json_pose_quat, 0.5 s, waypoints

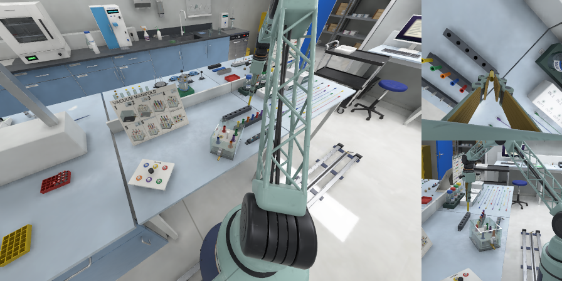R 729 -646 166, 0 0 -100, 56 -83 1, 14. Base. Head -33 48. Camera 47 167 727, 57 -36 -74, -54 -84 0
{"arm": {"position": [0.729, -0.646, 0.166], "rotation": [0.003, 0.956, 0.292, 0.002], "gripper": 0.014}, "base": [0.000, 0.000, 0.000], "head": [-0.568, 0.835]}

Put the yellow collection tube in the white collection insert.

{"arm": {"position": [0.695, -0.569, 0.240], "rotation": [0.001, 0.956, 0.292, 0.000], "gripper": 0.000}}
